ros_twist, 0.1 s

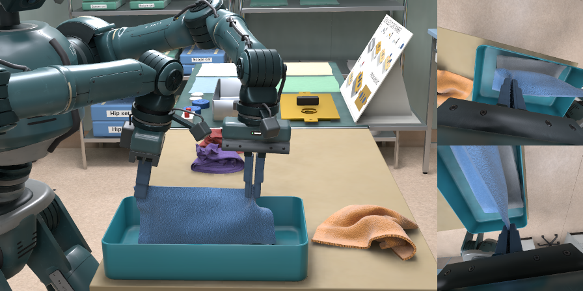R 360 -106 152, -22 0 -98, 37 -92 -8, 3. L 530 -26 145, -5 -6 -100, -93 -35 7, 4. Base. Camera 912 -1008 576, -39 86 -32, 91 40 -3

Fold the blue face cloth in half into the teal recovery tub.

right_twist: {linear: {x: -0.014, y: 0.047, z: -0.038}, angular: {x: -0.22, y: -0.07, z: 0.01}}
right_gripper: {position: 0.000}
left_twist: {linear: {x: -0.024, y: 0.049, z: -0.035}, angular: {x: -0.16, y: -0.05, z: 0.06}}
left_gripper: {position: 0.000}
cmd_vel: {linear: {x: 0.000, y: 0.000}, angular: {z: 0.00}}
